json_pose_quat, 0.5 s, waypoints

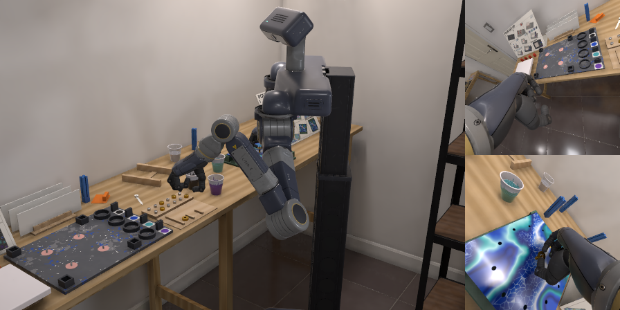R 181 -575 61, 0 0 -100, 99 -15 0, 6, tips 18 31 107, 18 61 108, 6 44 68, -10 42 60, -22 40 54. L 322 380 274, 0 0 -100, -100 0 0, 15, tips 17 -26 107, 17 -68 108, 6 -44 74, -10 -40 66, -21 -39 60. Base. Camera 24 1741 934, 11 -92 -36, -99 -12 0
{"right": {"position": [0.181, -0.575, 0.061], "rotation": [0.001, -0.758, -0.653, -0.001], "gripper": 0.006, "thumb": [0.018, 0.031, 0.107], "index": [0.018, 0.061, 0.108], "middle": [0.006, 0.044, 0.068], "ring": [-0.010, 0.042, 0.060], "little": [-0.022, 0.040, 0.054]}, "left": {"position": [0.322, 0.380, 0.274], "rotation": [0.001, 0.708, -0.706, 0.001], "gripper": 0.015, "thumb": [0.017, -0.026, 0.107], "index": [0.017, -0.068, 0.108], "middle": [0.006, -0.044, 0.074], "ring": [-0.010, -0.040, 0.066], "little": [-0.021, -0.039, 0.060]}, "base": [0.000, 0.000, 0.000]}

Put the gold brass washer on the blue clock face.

{"right": {"position": [0.180, -0.574, 0.047], "rotation": [0.001, -0.758, -0.652, 0.000], "gripper": 0.003, "thumb": [0.017, 0.032, 0.106], "index": [0.018, 0.057, 0.106], "little": [-0.021, 0.040, 0.054]}, "left": {"middle": [0.006, -0.044, 0.073]}}
